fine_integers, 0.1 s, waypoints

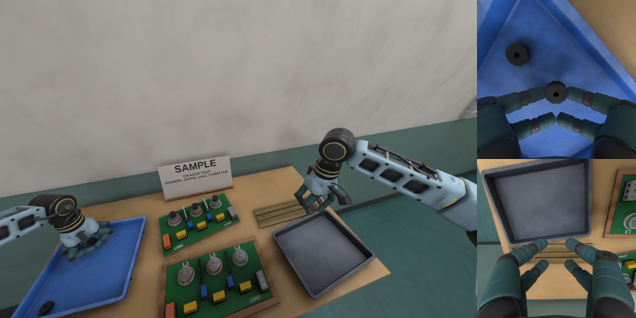R 415 -304 176, 0 0 -100, -10 100 0, 24, tips 19 -20 131, 19 20 131, -19 20 131, -19 -21 131. L 501 421 15, 0 0 -100, 69 -73 0, 19, tips 19 17 108, 19 -18 109, -19 -8 104, -19 8 104. Base. Camera 140 -16 589, 80 -15 -58, -19 -98 0
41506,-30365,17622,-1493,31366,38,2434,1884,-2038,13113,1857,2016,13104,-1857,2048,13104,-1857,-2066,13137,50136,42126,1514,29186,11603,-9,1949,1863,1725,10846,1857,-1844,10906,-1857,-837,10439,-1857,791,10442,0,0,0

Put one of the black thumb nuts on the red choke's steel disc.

41477,-30406,17624,-1494,31363,33,2431,1882,-2033,13116,1857,2051,13113,-1857,1985,13137,-1857,-2055,13142,48923,39210,4965,27958,14322,-33,531,1864,1172,10530,1857,-957,10449,-1857,-826,10447,-1857,760,10466,-44,40,2
